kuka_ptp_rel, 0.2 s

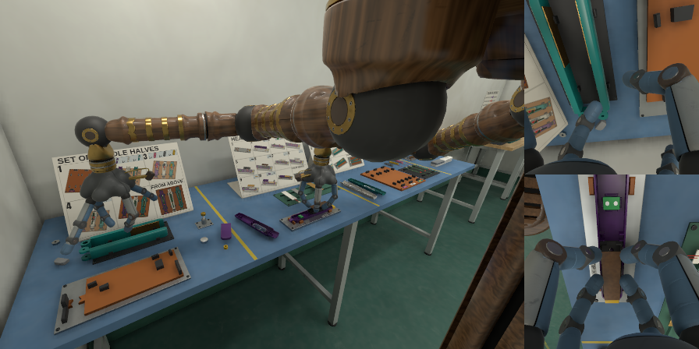R joints 37 62 -93 115 64 -99 114, 554 -58 852, -1 -1 -100, 80 -60 0, 41, tips 0 -31 178, 29 0 178, 0 30 179, -30 0 179. L joints -6 78 90 92 -78 -90 -40, 599 642 914, 0 0 -100, -70 -71 0, 47, tips 0 34 179, 146 0 157, 0 -33 179, -144 0 159. Torso joints 325. Base. Camera -125 494 1339, 84 -38 -39, -40 -91 2

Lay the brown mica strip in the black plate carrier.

R: PTP_REL {A1 0.05, A2 -0.09, A3 -0.10, A4 -0.07, A5 -0.13, A6 0.08, A7 -0.08}
R: GRIP(38.5)
L: GRIP(47.2)
